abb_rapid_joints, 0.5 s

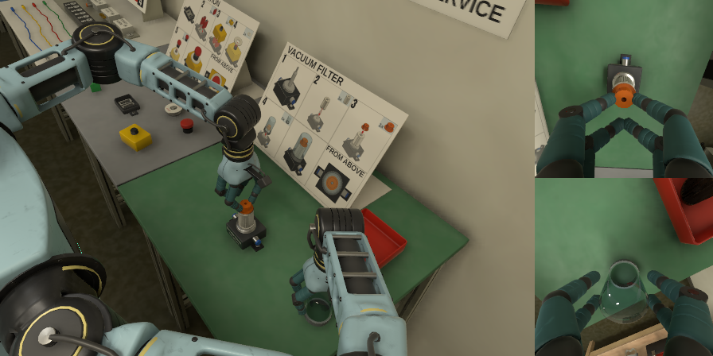R joints 100 60 -117 110 -91 72 -95, 443 -266 61, 0 0 -100, 80 -59 0, 61, tips 18 -39 131, 19 38 131, -19 39 131, -19 -39 131. L joints 96 15 -102 89 -84 79 -108, 461 5 112, 0 0 -100, -100 0 0, 17, tips 18 17 131, 19 -17 130, -19 -5 127, -19 6 127. Torso joints 726. Base. Camera 104 -465 762, 48 52 -71, 75 -66 2
T_ROB_R: MoveAbsJ [100.4,60.4,-116.8,109.8,-91.1,71.6,-95.2], vmax, fine, tool0;
T_ROB_R: g_MoveTo 60.8;
T_ROB_R: Set_thumb [18.5,-38.6,131.3];
T_ROB_R: Set_index [18.6,38.4,130.9];
T_ROB_R: Set_middle [-18.6,39.0,131.1];
T_ROB_R: Set_ring [-18.6,-38.9,130.9];
T_ROB_L: MoveAbsJ [96.0,15.5,-102.3,89.0,-83.8,79.4,-107.8], vmax, fine, tool0;
T_ROB_L: g_MoveTo 17.1;
T_ROB_L: Set_thumb [18.4,16.7,130.5];
T_ROB_L: Set_index [18.6,-16.6,130.5];
T_ROB_L: Set_middle [-18.6,-5.1,126.8];
T_ROB_L: Set_ring [-18.6,5.5,126.5];
Set_torso [725.7];
Set_base [0.0,0.0,0.0];

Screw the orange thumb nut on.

T_ROB_R: MoveAbsJ [100.4,60.4,-116.8,109.9,-91.1,71.6,-95.2], vmax, fine, tool0;
T_ROB_R: g_MoveTo 61.1;
T_ROB_R: Set_thumb [18.5,-39.5,131.3];
T_ROB_R: Set_index [18.6,38.8,131.0];
T_ROB_R: Set_middle [-18.6,39.3,131.1];
T_ROB_R: Set_ring [-18.6,-38.7,130.9];
T_ROB_L: MoveAbsJ [93.9,13.4,-100.2,84.0,-85.0,81.1,-159.3], vmax, fine, tool0;
T_ROB_L: g_MoveTo 4.2;
T_ROB_L: Set_thumb [18.3,17.8,130.5];
T_ROB_L: Set_index [18.6,-17.6,130.5];
T_ROB_L: Set_middle [-18.6,-6.2,126.8];
T_ROB_L: Set_ring [-18.6,6.6,126.6];
Set_base [0.0,-0.2,0.0];
